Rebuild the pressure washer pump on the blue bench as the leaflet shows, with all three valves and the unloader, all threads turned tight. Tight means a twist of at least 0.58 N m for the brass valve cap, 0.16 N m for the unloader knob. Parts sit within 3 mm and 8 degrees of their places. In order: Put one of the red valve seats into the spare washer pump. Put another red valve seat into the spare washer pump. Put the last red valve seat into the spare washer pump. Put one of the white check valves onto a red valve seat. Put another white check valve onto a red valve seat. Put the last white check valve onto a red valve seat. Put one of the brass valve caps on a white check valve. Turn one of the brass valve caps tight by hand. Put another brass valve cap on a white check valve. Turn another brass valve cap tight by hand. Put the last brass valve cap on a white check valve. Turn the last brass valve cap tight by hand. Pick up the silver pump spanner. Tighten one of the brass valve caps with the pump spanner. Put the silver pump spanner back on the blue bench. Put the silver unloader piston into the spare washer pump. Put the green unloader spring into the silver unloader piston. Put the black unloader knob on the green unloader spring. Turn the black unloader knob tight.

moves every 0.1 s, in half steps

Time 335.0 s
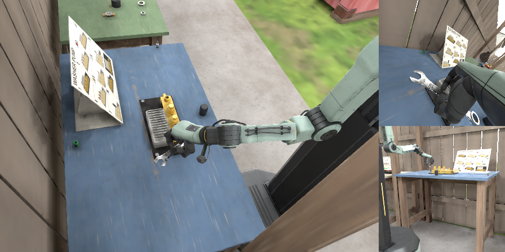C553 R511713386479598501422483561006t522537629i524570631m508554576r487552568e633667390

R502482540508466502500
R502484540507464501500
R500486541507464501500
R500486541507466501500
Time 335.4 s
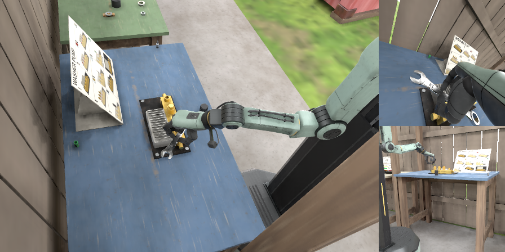C553 R511710395478598501409480536006t522537629i524570631m508554576r487552568e638667392

R500488541506466499500
R499488539505464497500
R497488540504464495500
R498492542505466493500
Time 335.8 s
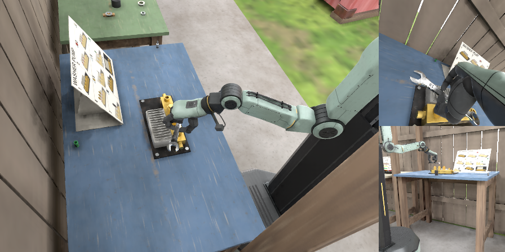C553 R511707404480598499402481510006t522537629i524570631m508554576r487552568e636667393

R499494539504466491500
R498496538503466489500
R496498539503466489500
R498502538503468489500
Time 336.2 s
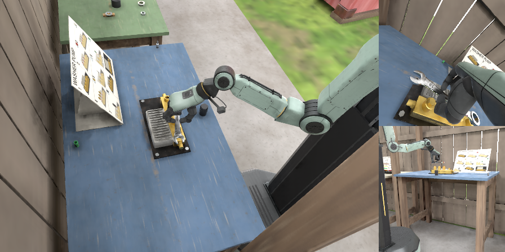C553 R510707412488599497402488484006t522537629i524570631m508554576r487552568e627666397

R499504532503472489500
R498508526504478491500
R499518514502486495500
R500526504501494497500
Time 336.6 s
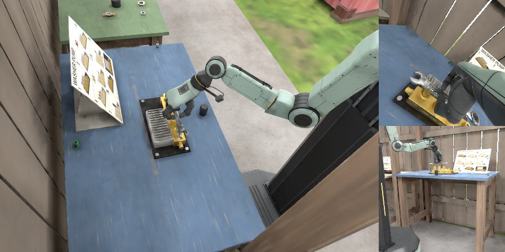C553 R510709418494600498406494467006t522537629i524570631m508554576r487552568e619665401

R501518502
hold
R500498500
hold
